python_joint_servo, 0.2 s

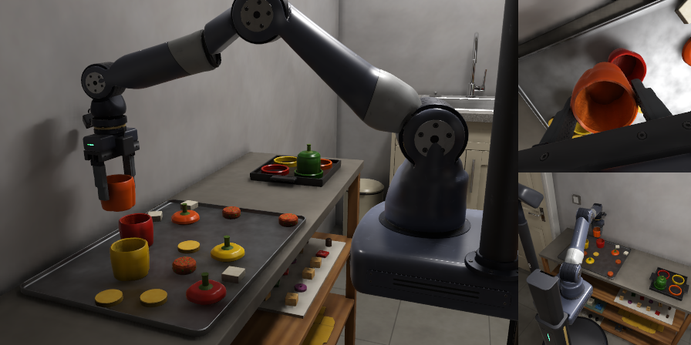R joints -12 60 45 0 76 16, 663 133 148, 0 0 -100, -7 -100 0, 69. Torso joints 580. Base. Camera -3 917 461, 38 -88 -28, -92 -39 -3
arm.servo_j([-0.216, 1.042, 0.781, 0.002, 1.321, 0.284])
arm.gripper.move(0.069)
torso.move(0.580)
base.move(0.000, 0.000, 0.000)

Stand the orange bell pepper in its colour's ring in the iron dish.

arm.servo_j([-0.142, 0.948, 0.923, 0.002, 1.274, 0.229])
arm.gripper.move(0.067)
